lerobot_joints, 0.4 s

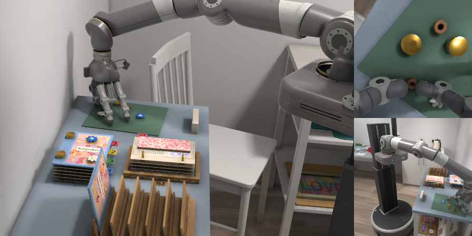R joints -2 85 33 36 -57 81 -162, 781 166 9, -6 3 -100, -94 34 7, 10, tips 0 -19 157, 30 116 164, 0 14 159, -30 117 164. Torso joints 830. Base. Camera -428 1441 866, 51 -73 -45, -79 -60 7
{"j1.pos": -2.1, "j2.pos": 84.7, "j3.pos": 33.4, "j4.pos": 35.9, "j5.pos": -57.1, "j6.pos": 81.0, "j7.pos": -161.5, "grip.pos": 6, "thumb_x.pos": 0.0, "thumb_y.pos": -19.4, "thumb_z.pos": 156.9, "index_x.pos": 30.3, "index_y.pos": 115.8, "index_z.pos": 164.3, "middle_x.pos": 0.0, "middle_y.pos": 13.7, "middle_z.pos": 158.8, "ring_x.pos": -30.3, "ring_y.pos": 116.7, "ring_z.pos": 163.6, "t1.pos": 829.9, "forward.pos": 0.0, "left.pos": 0.0, "turn_left.pos": 0.0}

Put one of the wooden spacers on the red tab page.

{"j1.pos": -1.7, "j2.pos": 83.1, "j3.pos": 33.4, "j4.pos": 37.7, "j5.pos": -56.9, "j6.pos": 81.0, "j7.pos": -161.0, "grip.pos": 0, "thumb_x.pos": 0.0, "thumb_y.pos": -17.5, "thumb_z.pos": 156.4, "index_x.pos": 30.3, "index_y.pos": 104.4, "index_z.pos": 171.8, "middle_x.pos": 0.0, "middle_y.pos": 10.5, "middle_z.pos": 158.3, "ring_x.pos": -30.3, "ring_y.pos": 105.3, "ring_z.pos": 171.1, "t1.pos": 829.9, "forward.pos": 0.2, "left.pos": 0.0, "turn_left.pos": 0.0}
